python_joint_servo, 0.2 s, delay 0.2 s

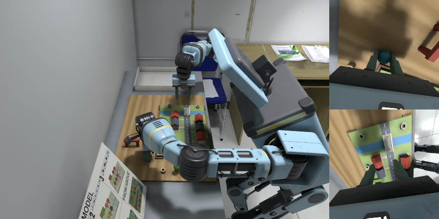R joints 145 57 -95 120 -72 97 -27, 429 -258 161, 0 0 -100, -100 0 0, 51. L joints 126 11 -98 70 96 -84 69, 592 40 28, 0 0 -100, 18 -98 0, 32. Torso joints 333. Base. Camera 481 906 952, 3 -80 -60, -100 -3 -1
right.servo_j([2.538, 1.003, -1.650, 2.093, -1.250, 1.686, -0.475])
right.gripper.move(0.051)
left.servo_j([2.201, 0.190, -1.716, 1.228, 1.676, -1.474, 1.209])
left.gripper.move(0.032)
torso.move(0.333)
base.move(0.000, 0.000, 0.000)

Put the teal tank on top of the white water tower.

left.servo_j([2.219, 0.190, -1.701, 1.231, 1.687, -1.497, 1.212])
left.gripper.move(0.028)
